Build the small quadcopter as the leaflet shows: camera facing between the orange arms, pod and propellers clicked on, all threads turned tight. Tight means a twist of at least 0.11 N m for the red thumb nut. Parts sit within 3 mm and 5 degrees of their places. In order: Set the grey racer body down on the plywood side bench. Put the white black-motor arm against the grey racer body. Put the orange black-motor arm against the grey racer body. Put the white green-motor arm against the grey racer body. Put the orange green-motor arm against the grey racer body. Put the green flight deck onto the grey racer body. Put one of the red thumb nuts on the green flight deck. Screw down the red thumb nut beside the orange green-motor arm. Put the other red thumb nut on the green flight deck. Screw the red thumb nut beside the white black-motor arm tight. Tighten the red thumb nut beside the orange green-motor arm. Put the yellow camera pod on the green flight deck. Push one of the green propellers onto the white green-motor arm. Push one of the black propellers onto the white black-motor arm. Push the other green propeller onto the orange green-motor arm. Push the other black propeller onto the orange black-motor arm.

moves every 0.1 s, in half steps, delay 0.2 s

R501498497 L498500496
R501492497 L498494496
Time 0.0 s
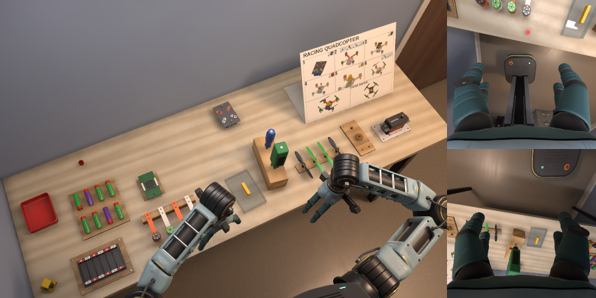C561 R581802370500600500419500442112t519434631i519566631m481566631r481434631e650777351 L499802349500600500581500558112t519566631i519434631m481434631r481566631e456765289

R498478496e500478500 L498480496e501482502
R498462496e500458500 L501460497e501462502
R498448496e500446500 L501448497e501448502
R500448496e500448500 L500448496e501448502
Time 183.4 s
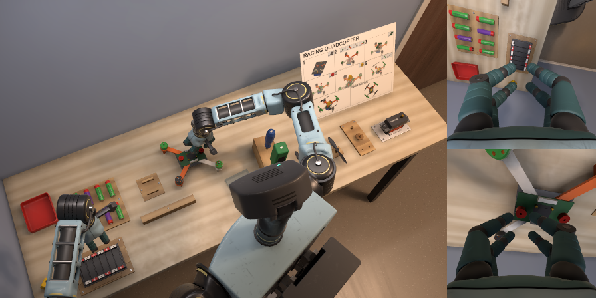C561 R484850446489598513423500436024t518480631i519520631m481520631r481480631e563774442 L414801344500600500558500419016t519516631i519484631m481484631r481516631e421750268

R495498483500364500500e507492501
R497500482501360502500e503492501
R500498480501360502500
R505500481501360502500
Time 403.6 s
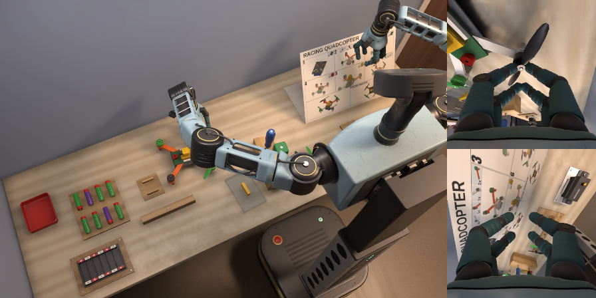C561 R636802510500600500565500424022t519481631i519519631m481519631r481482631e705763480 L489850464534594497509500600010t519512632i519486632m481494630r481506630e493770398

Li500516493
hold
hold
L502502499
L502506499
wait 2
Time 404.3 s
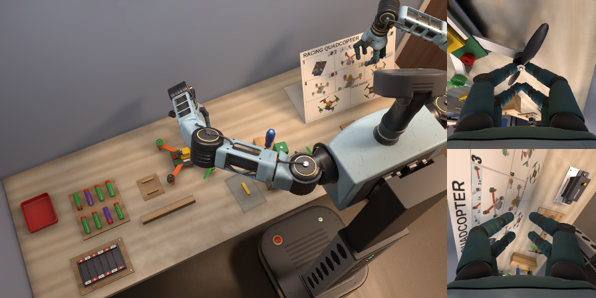C561 R636802510500600500565500424022t519481631i519519631m481519631r481482631e705763480 L489851464534594497509500600010t519512632i519486632m481494630r481506630e493770398

Lt500491496i500514494m500508496r500492496
L501500497t500493497i500510496m500505498r500496498
Lt500494498i500508497m500503499r500497499
hold
Lt500495498i500507497m500502499r500498499
Lt500500499i500502498m500496500r500503500
Lt500505499i500497499m500489500r500510500
Lt500507500i500495500m500488501r500512501
Lt500507500i500494500
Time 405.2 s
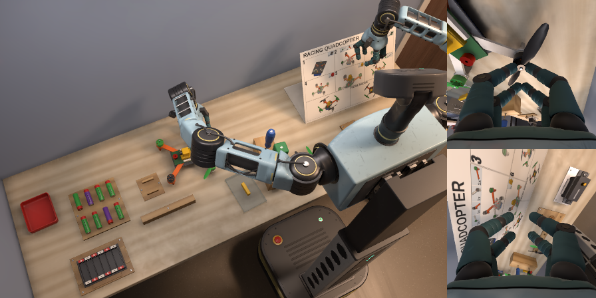C561 R636802510500600500565500424022t519481631i519519631m481519631r481482631e705763480 L489851464534594497509500600011t519514631i519486631m481491630r481509630e493770398

Lt500503500i500496500
Lr500502500
hold
hold
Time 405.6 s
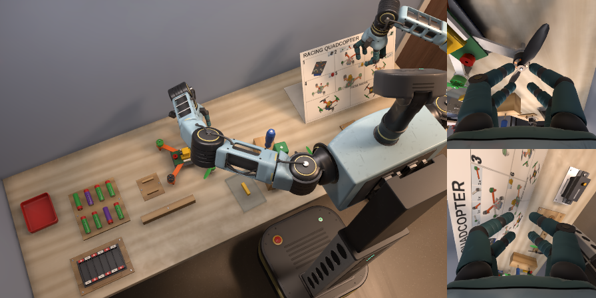C561 R636802510500600500565500424022t519481631i519519631m481519631r481482631e705763480 L489851464534594497509500600022t519519631i519481631m481482631r481519631e493770398

hold
R489504474 L501476497
R473508446500498500500 L503450497
R453514411498496501500 L505414496502500504500
R441520388497492503500 L508390492501500508500
R434524371495486504500 L519370488503500516500e490438456
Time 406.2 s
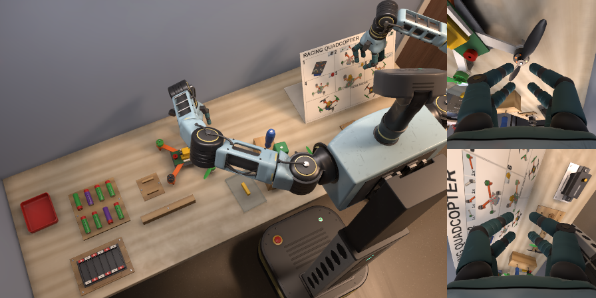C561 R632803503500600500566500425022t519481631i519519631m481519631r481482631e704764481 L489845464533594497509500600022t519519631i519481631m481482631r481519631e492767396

R432530366494482507500 L531362480502500525500
R431532364492476508500 L548364471503500533500
R432536366491470508500 L562372461503500538500
R434540370489464509500 L577384452502500536500
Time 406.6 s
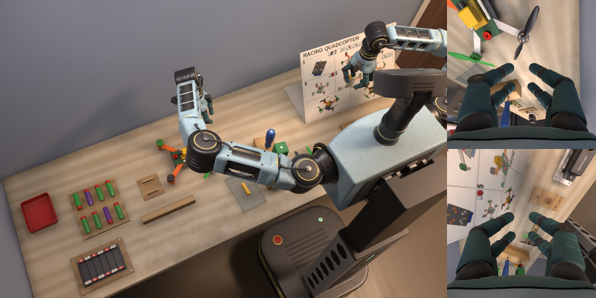C561 R621808482497600498572500431022t519481631i519519631m481519631r481482631e698765485 L493823461521598499509499600022t519519631i519481631m481482631r481519631e490757386

R435544373485460511500e419522530 L584398447502500530500
R437548377482454510500e417526529 L578422449500500522500
R438552381481450510500 L564446457
R440560389478444509500 L542470471498500505500
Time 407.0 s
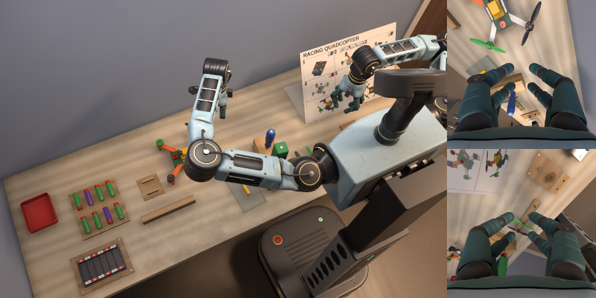C561 R610815461494599490586500448022t519481631i519519631m481519631r481482631e685768491 L505805453502600501509499600022t519519631i519481631m481482631r481519631e490751377

R442566394478442509500
R446578404477440508500
R454590413476442506500 L504498498
R465604432480450504500
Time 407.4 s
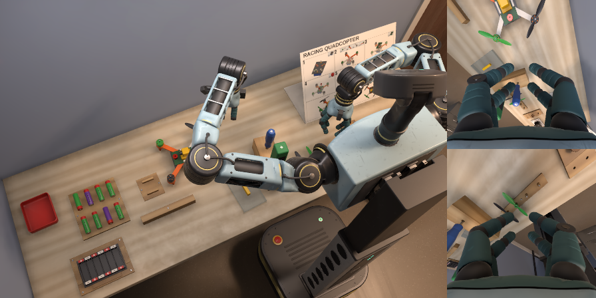C561 R599827441497597475599499483022t519481631i519519631m481519631r481482631e668776493 L510802450499600501509499600022t519519631i519481631m481482631r481519631e491751376

R475614452484462503500
R488606472491478504500
R496586486
R502554495499496503500
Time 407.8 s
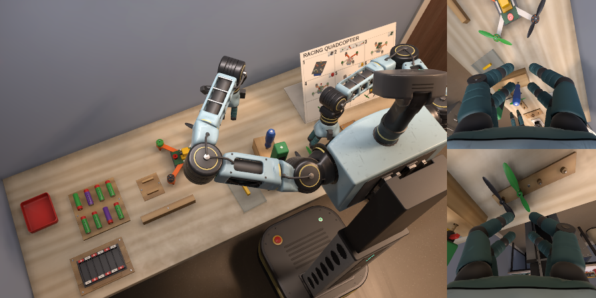C561 R594845433502594466600499504022t519481631i519519631m481519631r481482631e659788490 L510801450500600500509500600022t519519631i519481631m481482631r481519631e491751376

hold
hold
hold
hold
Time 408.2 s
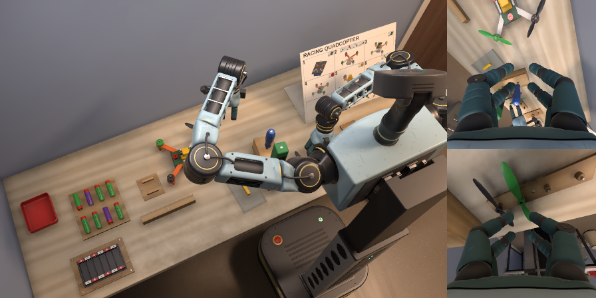C561 R594850432502594466600500505022t519481631i519519631m481519631r481482631e659791489 L510801450500600500509500600022t519519631i519481631m481482631r481519631e491751376

hold
hold
R503500501 L504498500
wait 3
R503510501 L504498498
R503522501
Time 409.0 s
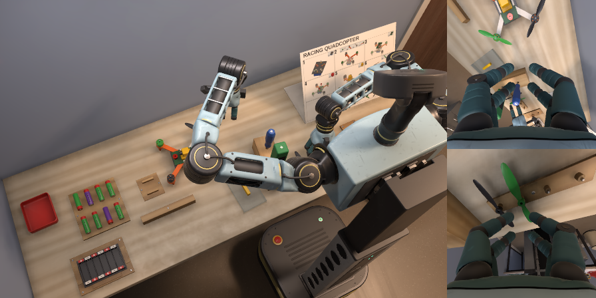C561 R594850433502594466600500505022t519481631i519519631m481519631r481482631e660791489 L510801450500600500509500600022t519519631i519481631m481482631r481519631e491751376

R503538501
R502544499
R502544499
R504534498
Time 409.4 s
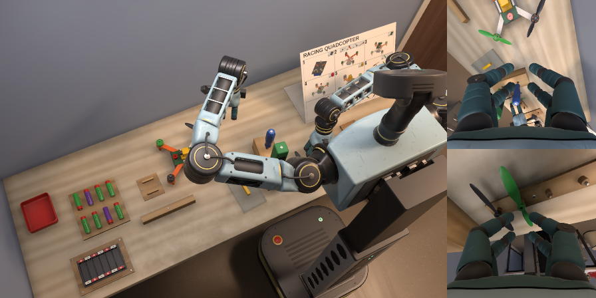C561 R594855433502594466600500505022t519481631i519519631m481519631r481482631e660793488 L510801450500600500509500600022t519519631i519481631m481482631r481519631e491751376

R502520499
hold
hold
hold
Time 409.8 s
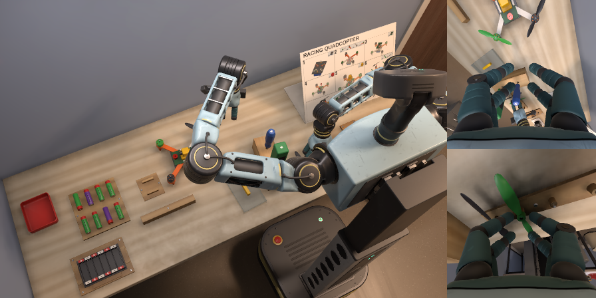C561 R594860433502594466600500505022t519481631i519519631m481519631r481482631e660795487 L510801450500600500509500600022t519519631i519481631m481482631r481519631e491751376

Rt500504500i500495500m500495500r500504500
hold
Ri500495500
Rt500504500i500495500m500495500r500504500
Rt500504500i500495500m500495500r500504500
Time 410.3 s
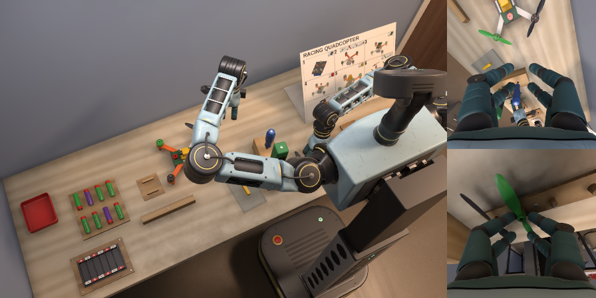C561 R594860433502594466600500505015t519484631i519516631m481516631r481484631e660795487 L510801450500600500509500600022t519519631i519481631m481482631r481519631e491751376

Rt500504500i500495500
Rt500499500i500499500m500495500r500504500
Ri500500499m500495500r500504500
Ri500500499
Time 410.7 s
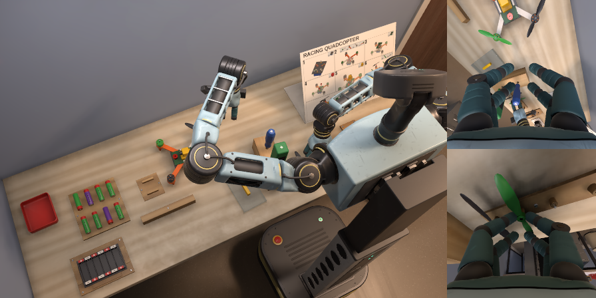C561 R594860433502594466600500505010t519487631i519513632m481511631r481488631e660795487 L510801450500600500509500600022t519519631i519481631m481482631r481519631e491751376

Rm500495500r500504500
Rr500504500
Rr500504500
Rt500502500i500496499m500497499r500503499
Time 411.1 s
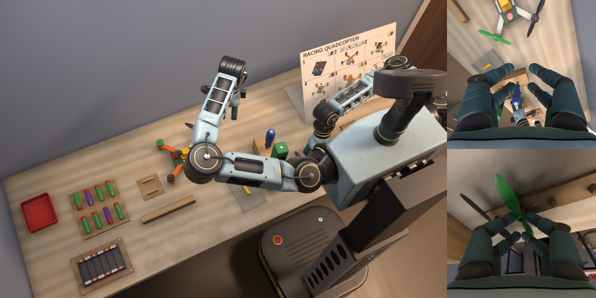C561 R594860433502594466600500505012t519485631i519513631m481506631r481492631e660795487 L510801450500600500509500600022t519519631i519481631m481482631r481519631e491751376

Rt500506498i500490496m500490495r500509496
Rt500510496i500484493m500484491r500514492
Rt500510496i500484493m500483491r500515492
Rt500510496
hold
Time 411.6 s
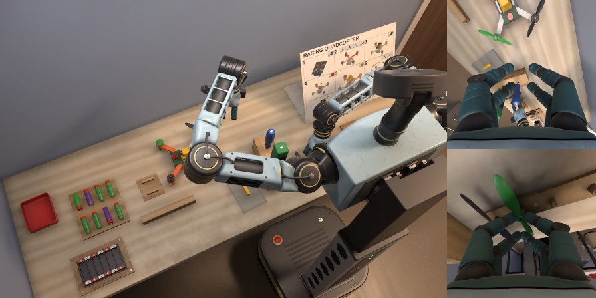C561 R594860433502594466600500505008t519487630i519511630m481505631r481494631e660795487 L510801450500600500509500600022t519519631i519481631m481482631r481519631e491751376

hold
R502482499
R502462499
R504436498
R502420499501502502500
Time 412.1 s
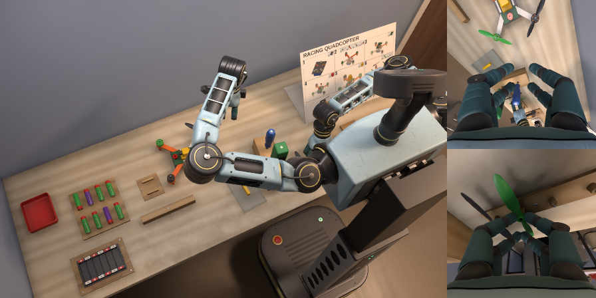C561 R594856433502594466600500505008t519487630i519511630m481505631r481494630e660794488 L510801450500600500509500600022t519519631i519481631m481482631r481519631e491751376

R495410504500510500500
R485410515500522500500
R466426532498542501500
R447446549497558503500
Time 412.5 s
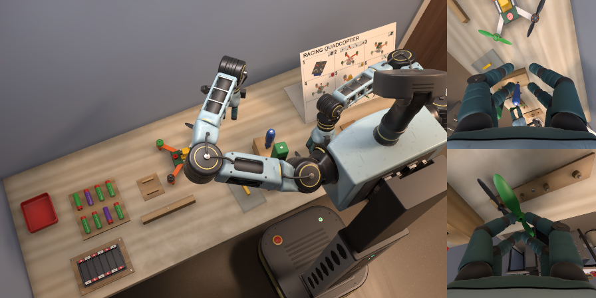C561 R593844434500594466600500500008t519487630i519511630m481505631r481494630e660788490 L510801450500600500509500600022t519519631i519481631m481482631r481519631e491751376

R432466564497568503500e504482505
R422478572498570505500
R416488577500566504500
R410494580500560504500
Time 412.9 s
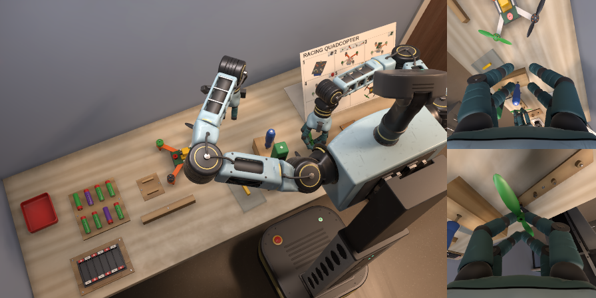C561 R583836443486594467594501465008t519487630i519511630m481505631r481494630e661785491 L510801450500600500509500600022t519519631i519481631m481482631r481519631e491751376

R407498583500554504500
R402502587500548504500
R401506590502540504500
R398508591502532504500
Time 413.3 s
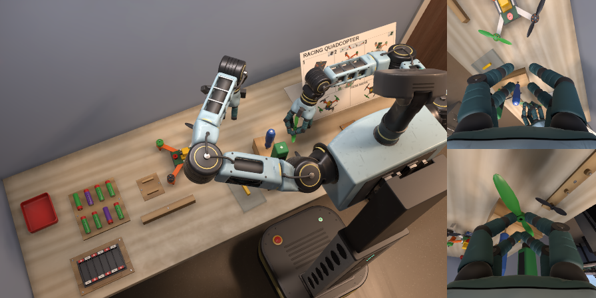C561 R567836457475593473578502437008t519487630i519511630m481505631r481494630e655785490 L510801450500600500509500600022t519519631i519481631m481482631r481519631e491751376

R397510590503524503500
R402510585503518503500
R418510574503512503500
R436508558
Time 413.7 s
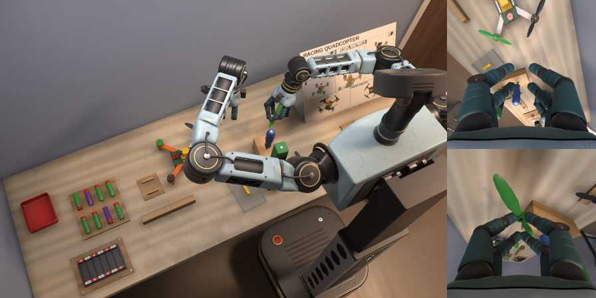C561 R549837473471593477567503426008t519487630i519511630m481505631r481494630e642784487 L510801450500600500509500600022t519519631i519481631m481482631r481519631e491751376

R463506535
R483502516
hold
hold
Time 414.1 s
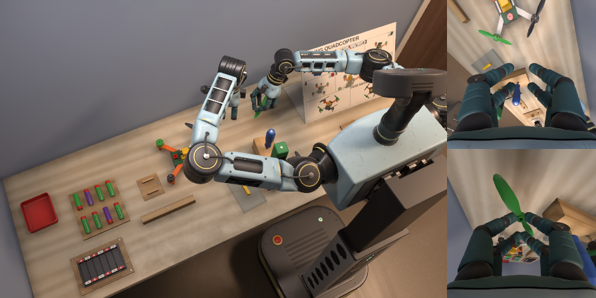C561 R541838480469593479565504424008t519487630i519511630m481505631r481494630e634784484 L510801450500600500509500600022t519519631i519481631m481482631r481519631e491751376

hold
hold
B500502500
B501507500
B502516500
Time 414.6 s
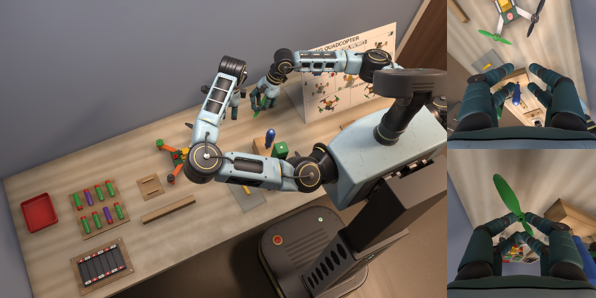C561 R540838480469593479564504424008t519487630i519511630m481505631r481494630e634784484 L510801450500600500509500600022t519519631i519481631m481482631r481519631e490751376

B504525500
B505533500
B506541500
B506547500
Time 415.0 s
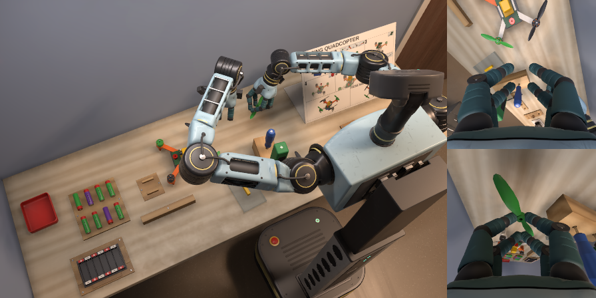C561 R532838478469593479564505424008t519487630i519511630m481505631r481494630e625784481 L502801447499600500509500600022t519519631i519481631m481482631r481519631e481751373

B507553500
B508557500
B508561500
B508563501
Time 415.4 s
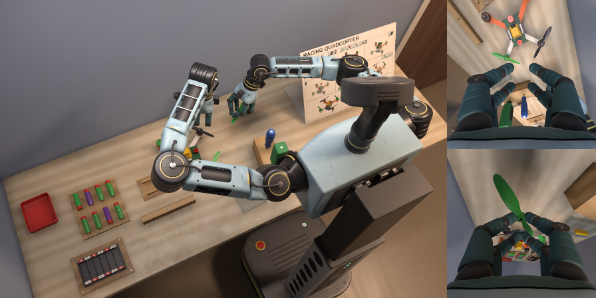C561 R514838472469593479565505424008t519487630i519511630m481505631r481494630e604784475 L484801442500600500509500600022t519519631i519481631m481482631r481519631e461751367

B509564501
B509564500
B509563500
B508561500
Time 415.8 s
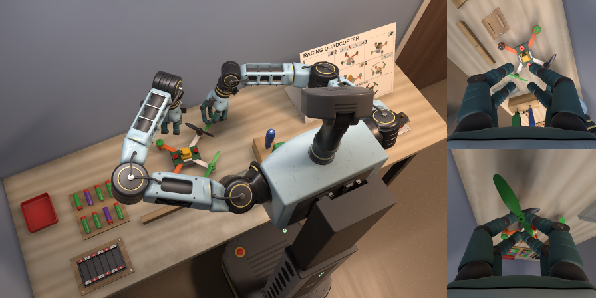C561 R488838464469593479565504424008t519487630i519511630m481505631r481494630e579784467 L458801433500600500509500600022t519519631i519481631m481482631r481519631e435751358

B508558500
B507553500
B506547500
B505540500
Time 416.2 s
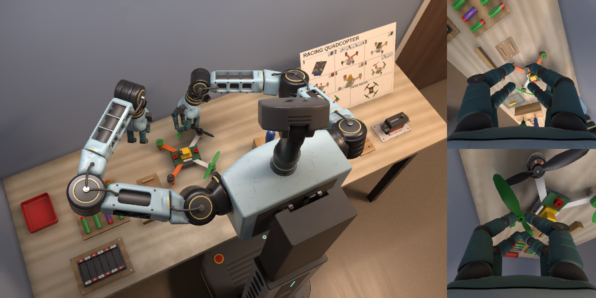C561 R462838456469593479565504424008t519487630i519511630m481505631r481494630e556784460 L431801425500600500509500600022t519519631i519481631m481482631r481519631e412751351

B505533500
B504525501
B502516500
B501507500
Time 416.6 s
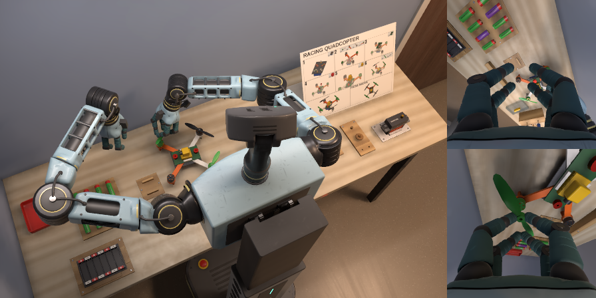C561 R449838452469593479565504424008t519487630i519511630m481505631r481494630e542784455 L419801421500600500509500600022t519519631i519481631m481482631r481519631e398750347

hold
hold
hold
hold
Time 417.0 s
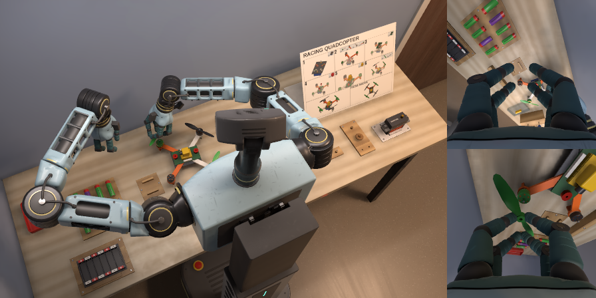C561 R446838451469593479565505424008t519487630i519511630m481505631r481494630e540784455 L416801420500600500509500600022t519519631i519481631m481482631r481519631e397750346

hold
hold
hold
hold
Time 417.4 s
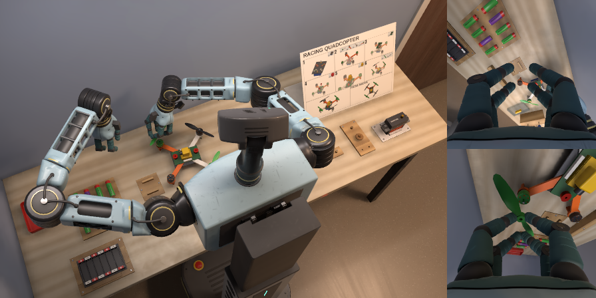C561 R446839451469593479565504424008t519487630i519511630m481505631r481494630e540784455 L416801420500600500509500600022t519519631i519481631m481482631r481519631e396751346

R502512495
R498526490
R498538490
R499538494498500501500
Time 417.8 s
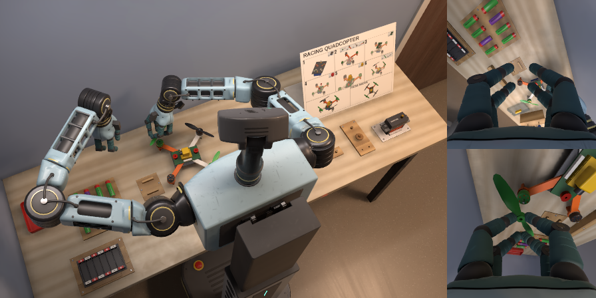C561 R446839451469593479565504424008t519487630i519511630m481505631r481494630e539784454 L416801420500600500509500600022t519519631i519481631m481482631r481519631e396751346

R503526497
R504514498
R504502498500500500500
hold
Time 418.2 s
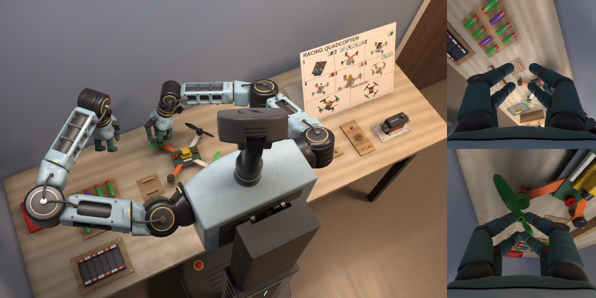C561 R445845450469592478565504424008t519487630i519511630m481505631r481494630e539787453 L416801420500600500509500600022t519519631i519481631m481482631r481519631e396751346

hold
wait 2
R502510499
R501520497
hold
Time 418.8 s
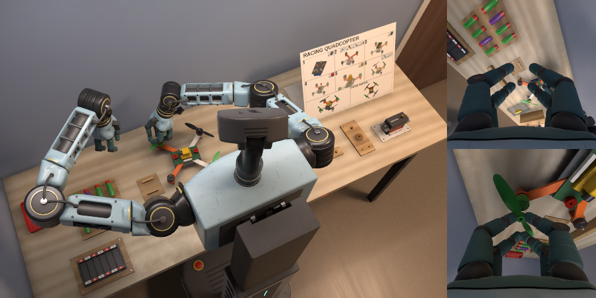C561 R446846450469593478565504424008t519487630i519511630m481505631r481494630e539787453 L416801420500600500509500600022t519519631i519481631m481482631r481519631e396751346

R503510497
hold
hold
hold
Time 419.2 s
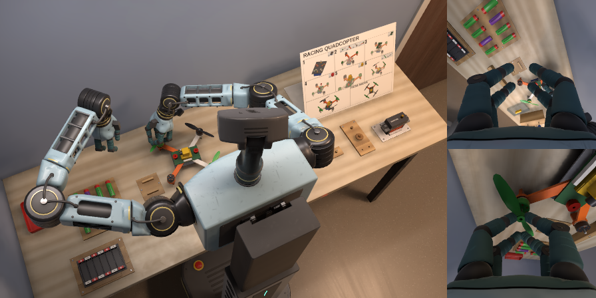C561 R445848449469593478565504424008t519487630i519511630m481505631r481494630e538788452 L416801420500600500509500600022t519519631i519481631m481482631r481519631e396751346

R501500497
R501502497
R501504497
R502506499
R502510499
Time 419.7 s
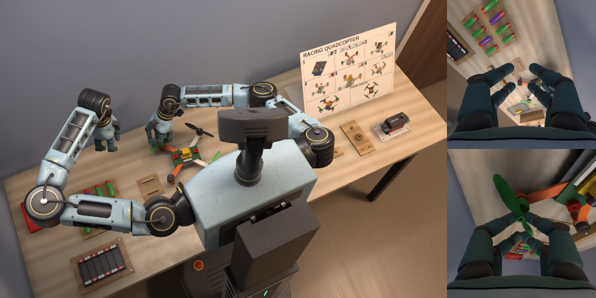C561 R445849449469593478565504424008t519487630i519511630m481505631r481494630e538788452 L416801420500600500509500600022t519519631i519481631m481482631r481519631e396751346

R504510498
hold
hold
R502500499
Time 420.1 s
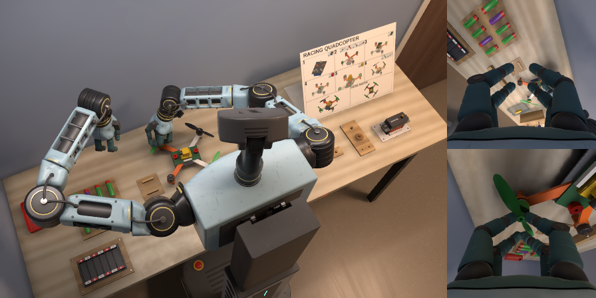C561 R445851449469593478565504424008t519487630i519511630m481505631r481494630e538789452 L416801420500600500509500600022t519519631i519481631m481482631r481519631e396751346

hold
hold
hold
Rt500505499i500492497m500492497r500508497
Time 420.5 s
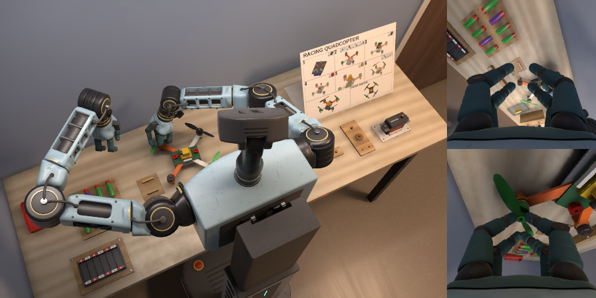C561 R445851449469593478565504424008t519487630i519511630m481505631r481494630e538789452 L416801420500600500509500600022t519519631i519481631m481482631r481519631e396751346

Rt500499500i500499500m500499500r500499500
Rt500498500i500502500m500502500r500498500
Rt500496500i500504500m500504500r500496500
Rt500496500i500505500m500505500r500496500
Rm500504500r500497500
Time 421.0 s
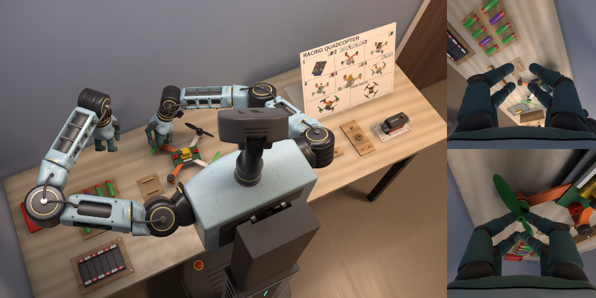C561 R445851449469593478565504424011t519485631i519513631m481506631r481491631e538789452 L416801420500600500509500600022t519519631i519481631m481482631r481519631e396751346

Rt500501500i500502500m500509500r500493500
Rt500501500
R502496499501500497500r500495500
R500492500501498491500t500499500i500501500
